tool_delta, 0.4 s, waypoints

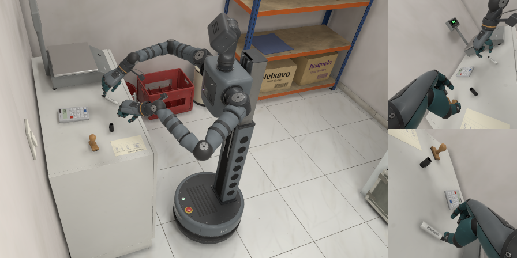R -342 1113 1500, -35 91 21, -62 -6 -78, 22, tips 15 21 124, 15 73 126, 7 43 75, -10 40 66, -21 39 60. L -215 1038 1221, -37 91 17, 83 41 -39, 22, tips 15 -21 124, 15 -73 125, 7 -44 74, -10 -40 66, -21 -39 59. Camera 2011, 6 66 75, 100 -9 0

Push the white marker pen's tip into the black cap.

R487485511502484491499t500500500i499500500m500500500r500500500l500500500 L500500500500500500499t500500500i500500500m500500500r500500500l500500500
